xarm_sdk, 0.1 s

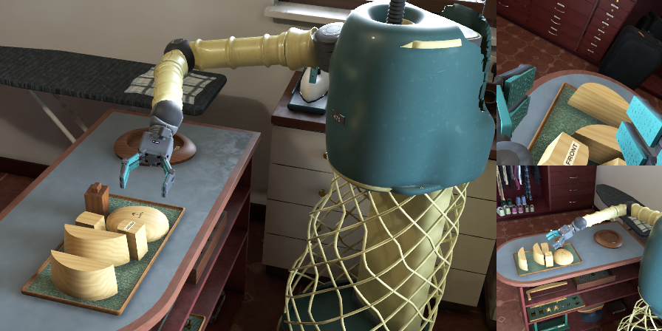R 789 12 1015, 56 72 -41, 81 -57 13, 95. Base. Camera 1284 1393 1917, -43 -75 -50, -88 47 5
arm.set_servo_cartesian([789.3, 12.0, 1015.4, 162.3, -64.7, 71.2])
arm.set_gripper_position(718)
base.move(0.0, 0.0, 0.0)

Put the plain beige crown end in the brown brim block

arm.set_servo_cartesian([833.1, -27.8, 993.1, 171.6, -56.8, 56.6])
arm.set_gripper_position(695)
